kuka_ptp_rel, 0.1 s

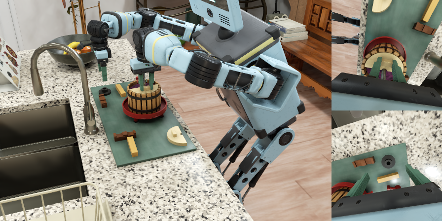R joints 135 31 -99 71 -76 95 -140, 611 -227 116, 0 1 -100, -1 -100 -1, 102. L joints 142 18 -94 92 -67 92 -14, 477 36 153, 0 -1 -100, 100 4 0, 29. Torso joints 389. Base. Camera 801 1272 814, -27 -81 -52, -95 31 0

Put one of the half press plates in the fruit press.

R: PTP_REL {A1 0.01, A2 0.04, A3 0.01, A4 0.07, A5 0.00, A6 0.00, A7 0.03}
L: GRIP(39.9)
